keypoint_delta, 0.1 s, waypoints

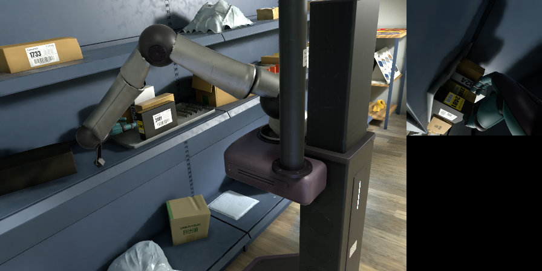R -312 374 1070, 67 18 73, -74 0 68, 50, tips 15 14 125, 23 79 126, 6 79 125, -10 41 66, -22 39 60. Base. Camera 1258, -4 39 92, 99 10 0

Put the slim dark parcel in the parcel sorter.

R510499510497502503503502497t500499500i500501500m500501500r500500500l500500500 B500500500
